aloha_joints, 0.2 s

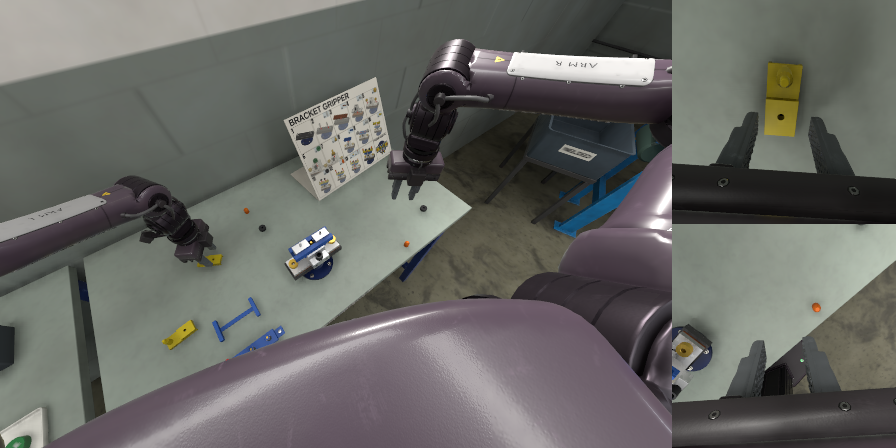R joints 123 61 -123 113 -81 12 -22, 433 -300 232, -1 0 -100, -34 -94 0, 33. L joints 86 42 -113 81 -63 1 28, 520 264 41, 0 -1 -100, 98 -20 0, 46. Torso joints 799. Base. Camera 123 -21 677, 52 -16 -84, -30 -96 0
[1.492, 0.731, -1.977, 1.409, -1.100, 0.014, 0.492, 0.42, 2.145, 1.072, -2.151, 1.980, -1.406, 0.218, -0.379, 0.30, 0.799, 0.000, 0.000, 0.000]

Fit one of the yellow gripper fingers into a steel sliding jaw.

[1.478, 0.726, -1.982, 1.405, -1.089, -0.001, 0.493, 0.42, 2.144, 1.072, -2.151, 1.980, -1.406, 0.218, -0.380, 0.30, 0.799, 0.000, 0.000, 0.000]
